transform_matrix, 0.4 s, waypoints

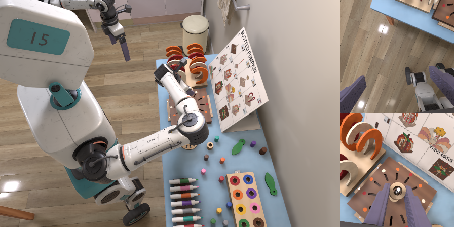R 546 -37 174, 50 0 -87, 0 -100 0, 29. L 371 280 298, 0 0 -100, 1 -100 0, 128. Base. Camera 136 -567 1138, 24 43 -87, 82 -56 -6
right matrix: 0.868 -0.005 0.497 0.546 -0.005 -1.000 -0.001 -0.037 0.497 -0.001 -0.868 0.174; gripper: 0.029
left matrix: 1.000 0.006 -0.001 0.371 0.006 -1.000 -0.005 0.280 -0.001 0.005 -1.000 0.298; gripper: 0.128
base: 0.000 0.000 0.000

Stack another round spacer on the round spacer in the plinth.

right matrix: 0.868 -0.004 0.497 0.547 -0.004 -1.000 -0.001 -0.037 0.497 -0.001 -0.868 0.122; gripper: 0.000
